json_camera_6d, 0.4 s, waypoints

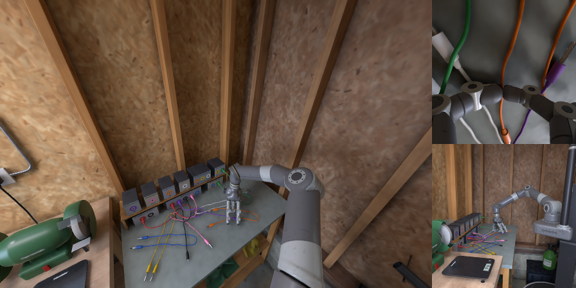R 101 426 948, -8 94 33, -2 33 -94, 0, tips 0 -14 156, 30 110 168, 0 7 159, -30 110 168. Base. Camera 846, 0 -87 -49
{"arm": {"position": [0.101, 0.426, 0.948], "rotation": [0.997, 0.079, 0.008, -0.019, 0.328, -0.944], "gripper": 0.000, "thumb": [0.000, -0.014, 0.156], "index": [0.030, 0.110, 0.168], "middle": [0.000, 0.007, 0.159], "ring": [-0.030, 0.110, 0.168]}, "base": [0.000, 0.000, 0.000]}

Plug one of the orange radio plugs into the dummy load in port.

{"arm": {"position": [0.102, 0.428, 0.948], "rotation": [0.997, 0.077, 0.008, -0.017, 0.321, -0.947], "gripper": 0.019, "thumb": [0.000, -0.024, 0.158], "index": [0.030, 0.124, 0.157], "middle": [0.000, 0.019, 0.159], "ring": [-0.030, 0.125, 0.157]}, "base": [0.000, 0.000, 0.000]}
